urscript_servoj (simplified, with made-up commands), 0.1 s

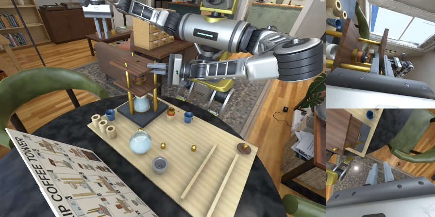R joints 127 69 -101 99 -73 111 -9, 386 -369 1104, 0 0 -100, 66 -75 0, 17. L joints 100 26 -123 133 -33 -56 33, 379 -82 1034, 56 -83 0, 0 0 100, 10. Torso joints 377. Base. Camera 792 312 1296, -61 -47 -64, -64 77 4
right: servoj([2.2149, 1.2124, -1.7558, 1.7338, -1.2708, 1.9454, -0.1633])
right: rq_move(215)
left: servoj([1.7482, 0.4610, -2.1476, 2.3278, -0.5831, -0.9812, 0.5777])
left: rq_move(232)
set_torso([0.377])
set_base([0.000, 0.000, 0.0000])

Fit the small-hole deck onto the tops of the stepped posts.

left: servoj([1.7455, 0.4604, -2.1486, 2.3269, -0.5857, -0.9823, 0.5774])
left: rq_move(200)
